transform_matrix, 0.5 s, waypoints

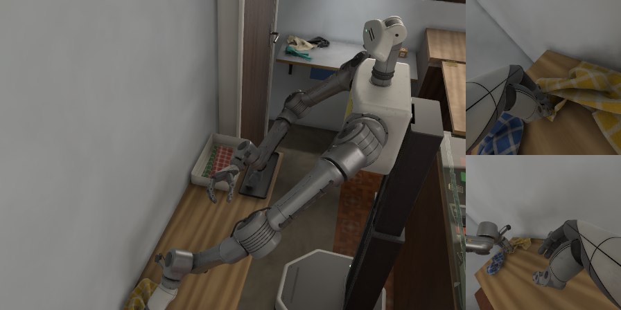R 529 165 165, -27 84 -47, 95 31 0, 36, tips 14 24 134, 25 76 135, 7 77 135, -12 77 132. L 611 621 18, 1 4 -100, -27 -96 -4, 0, tips 17 -43 135, 25 -55 136, 6 -56 135, -11 -51 131. Base. Camera 178 1222 1371, 21 -72 -66, -96 -29 1
right matrix: -0.145 0.951 -0.273 0.529 0.449 0.309 0.839 0.165 0.882 -0.001 -0.471 0.165; gripper: 0.036; thumb: 0.014 0.024 0.134; index: 0.025 0.076 0.135; middle: 0.007 0.077 0.135; ring: -0.012 0.077 0.132
left matrix: 0.962 -0.272 0.009 0.611 -0.272 -0.961 0.041 0.621 -0.002 -0.042 -0.999 0.018; gripper: 0.000; thumb: 0.017 -0.043 0.135; index: 0.025 -0.055 0.136; middle: 0.006 -0.056 0.135; ring: -0.011 -0.051 0.131
base: 0.000 0.000 0.000

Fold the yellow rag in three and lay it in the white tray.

right matrix: -0.144 0.951 -0.273 0.530 0.449 0.309 0.838 0.165 0.882 -0.002 -0.471 0.165; gripper: 0.035; thumb: 0.015 0.024 0.134
left matrix: 0.962 -0.271 0.009 0.610 -0.272 -0.962 0.039 0.619 -0.002 -0.040 -0.999 0.027; thumb: 0.020 -0.070 0.124; index: 0.021 -0.039 0.129; middle: 0.006 -0.048 0.132
